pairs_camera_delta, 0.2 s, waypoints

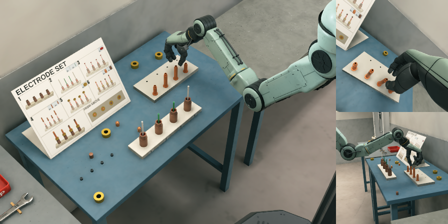R 35 -221 1931, 0 68 74, -73 -51 46, 26, tips 19 33 148, 30 78 150, 8 78 149, -14 48 80. Base. Camera 1402, 0 -68 -74

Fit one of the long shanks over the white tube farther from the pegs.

position x=+0 y=+5 z=+6 grip=+1 thumb thumb_x=+0 thumb_y=+0 thumb_z=+0 index index_x=+0 index_y=+1 index_z=+0 middle middle_x=+0 middle_y=-1 middle_z=+0 ring ring_x=+0 ring_y=+0 ring_z=-1 | base forward=+0 left=+0 turn_left=+0.0
